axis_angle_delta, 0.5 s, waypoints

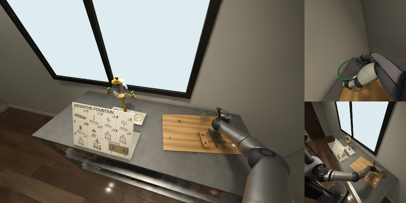R 645 -531 120, 88 -20 -42, -22 -98 0, 63, tips 13 3 105, 17 79 106, 3 78 105, -10 75 102. Base. Head 0 41. Camera 136 -3 690, 76 0 -66, 0 -100 0

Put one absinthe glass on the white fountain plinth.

position: -0.3 0.0 4.1; rotation: -0.95 -0.26 -0.16 0.1; gripper: 4.8; thumb: 0.1 1.7 0.0; index: 0.0 -0.9 0.1; middle: 0.0 -0.5 0.0; ring: 0.0 -0.1 0.0
base: 0.0 -0.1 0.0
